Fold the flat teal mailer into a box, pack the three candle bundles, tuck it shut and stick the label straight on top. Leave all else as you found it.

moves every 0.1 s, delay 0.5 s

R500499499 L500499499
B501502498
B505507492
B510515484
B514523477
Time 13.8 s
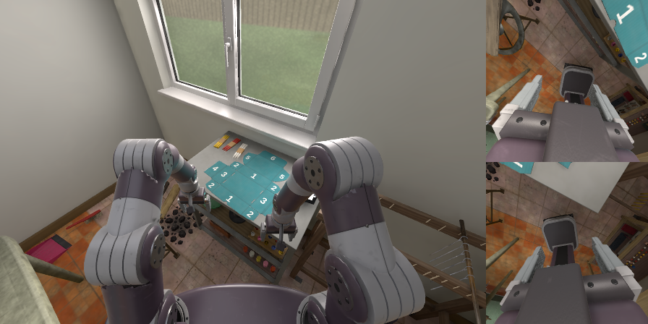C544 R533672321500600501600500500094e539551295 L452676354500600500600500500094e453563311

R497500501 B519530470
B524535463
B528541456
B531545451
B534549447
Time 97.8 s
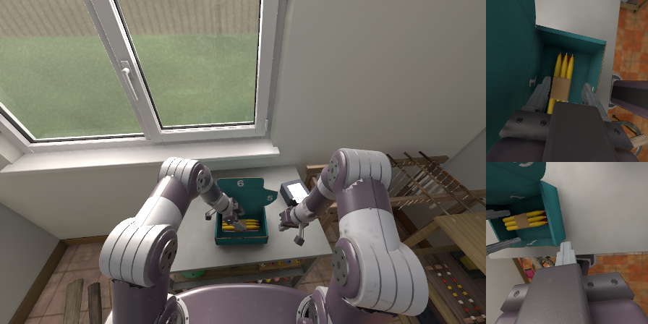C544 R541684337469594516595531504000e556565304 L502689348548588502504501400063e467581315

R498500499 L492448512502500518500
R491503498 L491449517503499519500
R483506497 L491454522503499517500
R474510497501501500500 L493471531501499511500
R470513497 L496490537
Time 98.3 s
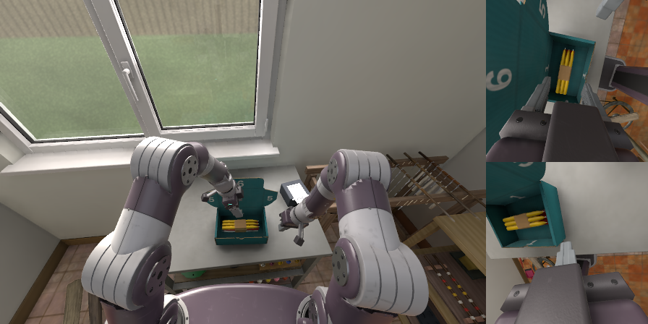C544 R541684337469594516595531504000e556565304 L498661349526596507503506400063e468556302

R476516498e484515504 L497511528
R484516498 L498524514
R492512497 L500528506
R498507498 L500526503
R500504498 L500516501
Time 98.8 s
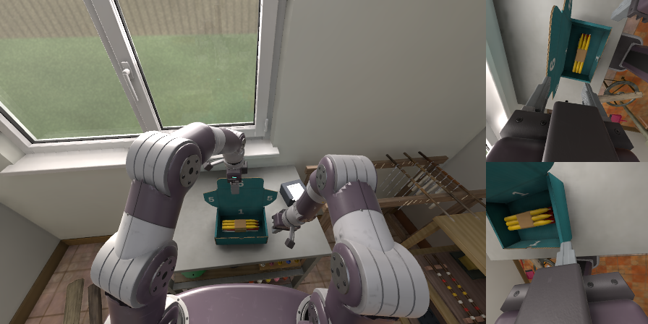C544 R533688336469594517595531503000e551568305 L495639362500599510503510401063e471550297

hold
R500503498499500500500
hold
hold
L500499499500500500460
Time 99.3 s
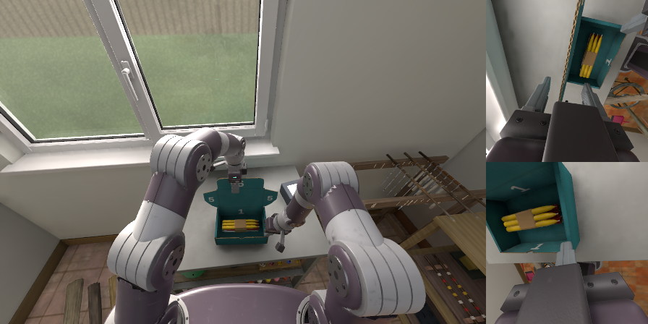C544 R527694336469594517595531503000e546574306 L494651368499599510503510401063e474559307

L500499499500500500460
L499499499500500500460
L499499499501500500478
hold
hold
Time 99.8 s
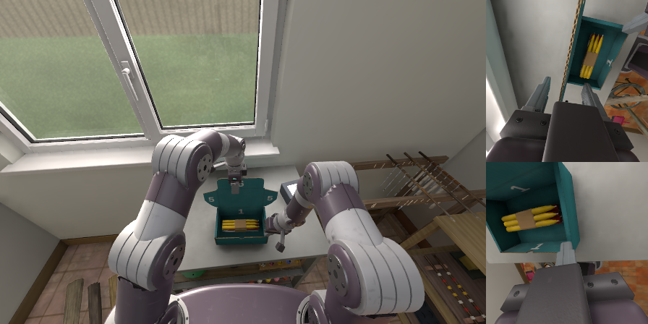C544 R527694336469594517595531503000e546574306 L494652369499599510503510401063e474559307

L500499500
hold
L500500500502500500500
L500501503513500500500
L501502506524499501500
L501503508527500501500
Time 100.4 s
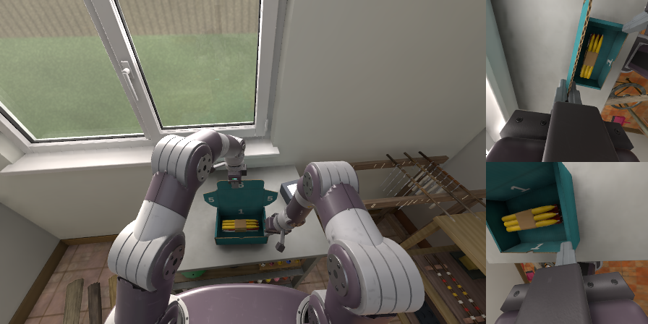C544 R527694336469594517595531503000e546574306 L494652368499599511502511401007e474559307

L501505511525500501500
L502507513523500501500
L502509513522500501500
L501512514524500501500
L500515515525500501500
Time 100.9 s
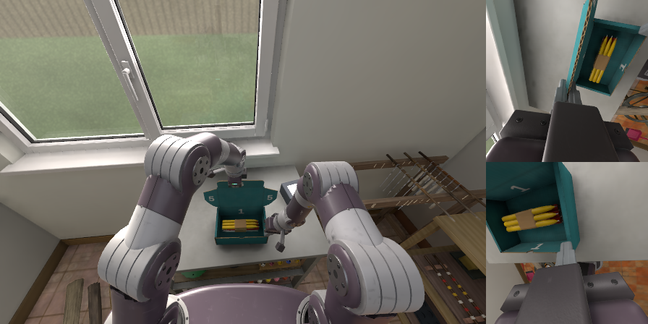C544 R527694336469594517595531503000e546574306 L494652371499594533503533406007e474556303

L499518516525500501500
L498524520527499502500e506553505
L498528523529499502500
L500528520525501501500e514549527
L500524513519500501500
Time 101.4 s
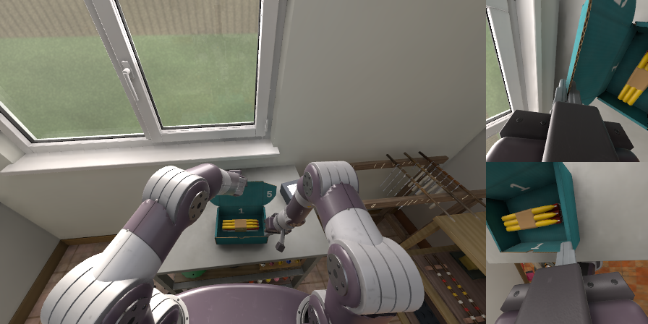C544 R527694336469594517595531503000e546574307 L495656379498570572502572430007e473566293

L500515505510500501500
L500503497502500500500
L500488484496500500500
L501478472493500500500
L501475461492500500500
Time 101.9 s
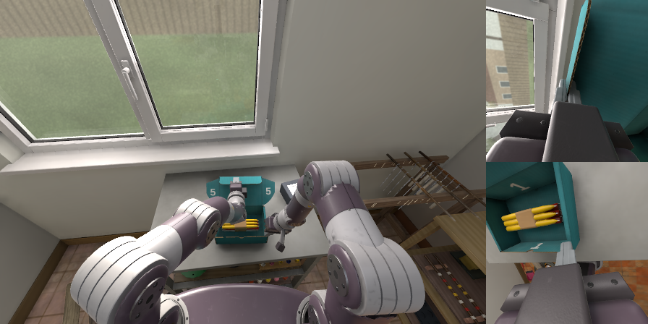C544 R527693336469594517595531503000e546573306 L494666390497525597501597475007e476595295

L501476454491500500500
L502483451491500500500
L502490452492500500500
L502497457492500500500
L502502465493500500500
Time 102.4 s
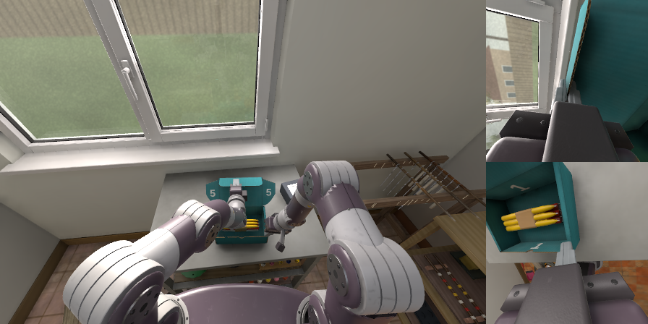C544 R527693336469594517595531503000e546573306 L495662383497526597501597474007e476593293

R500503499 L501503480
hold
hold
hold
L501500499499500500524
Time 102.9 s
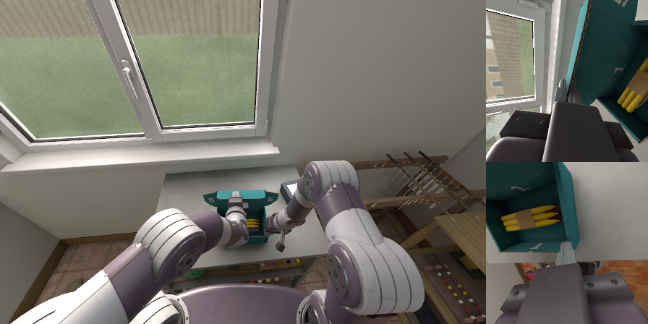C544 R527693336469594517595531503000e546573306 L495655359497540592501592460007e472576277

hold
hold
hold
L499498498499500500500
L499491490495500500500
R500502499 L496485482489499499500
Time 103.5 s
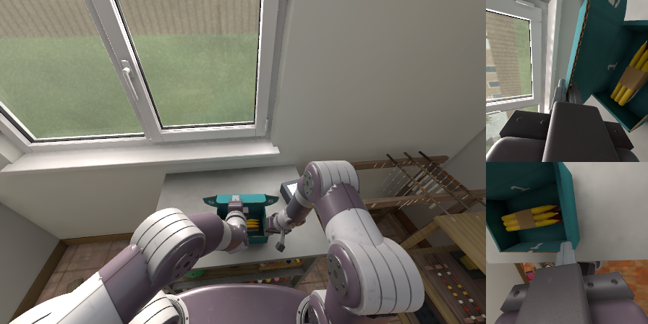C544 R527693336469594517595531503000e546573306 L495656355498542591501591458024e473573275

R501497498 L491484479484494495500
R502491499 L484489480480488491500
R508484502 L476503490480481485500
R513483503 L474513499482477483500
R509490502 L483510502489484489500
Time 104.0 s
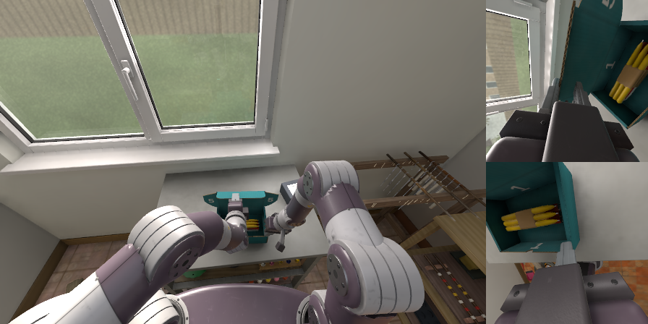C544 R527693336469594517595531503000e546573306 L495654353498545589501589455031e472570275

hold
R500499499
hold
hold
R502498502499500500500 L498501499499498499470
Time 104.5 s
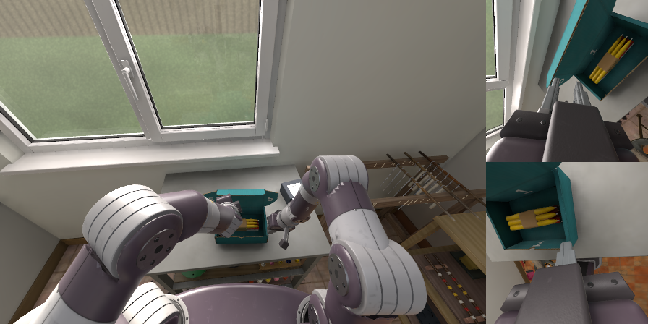C544 R530688337469594517595531503000e549568305 L485653347491573568532567433031e468555274

R510491513497500499500 L486508502492488492500
R518484524496499498500 L474515506485477484500
R519483527495498498500 L473516508483475482500
R518485526495499499500 L475514508485477483500
R516486523496499499500 L477511507487479486500
